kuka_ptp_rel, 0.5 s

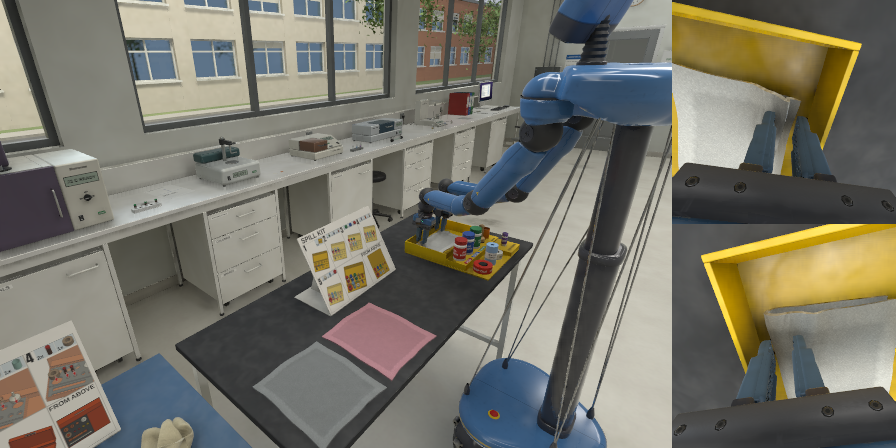R joints -2 21 70 0 -87 -88, 577 -196 48, 7 0 -100, -100 0 -7, 22. L joints -26 32 53 -2 -80 -64, 576 -18 48, 7 0 -100, 100 0 7, 22. Torso joints 816. Base. Camera -240 1440 832, 63 -67 -39, -74 -68 -3

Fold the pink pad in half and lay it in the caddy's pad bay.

R: PTP_REL {A1 -0.04, A2 -4.66, A3 16.29, A4 0.21, A5 -10.47, A6 0.04}
L: PTP_REL {A1 -1.43, A2 -5.96, A3 19.43, A4 -0.72, A5 -12.49, A6 0.97}
